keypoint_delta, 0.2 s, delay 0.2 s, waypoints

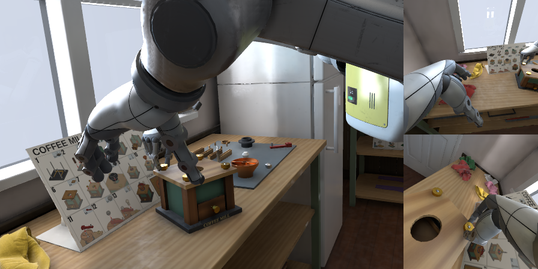R -142 317 1018, 1 100 0, -59 0 -80, 10, tips 16 32 134, 17 68 135, 7 49 67, -11 47 60. L -74 131 425, 8 86 51, 94 10 -32, 104, tips 9 10 133, 25 -112 135, 6 -113 135, -11 -113 131. Base. Camera 473, -2 23 97, 100 8 0

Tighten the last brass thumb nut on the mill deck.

R501500500493500491504499508t502512497i501490497m500500500r500499500 L499500500501501499500501499 B500500499
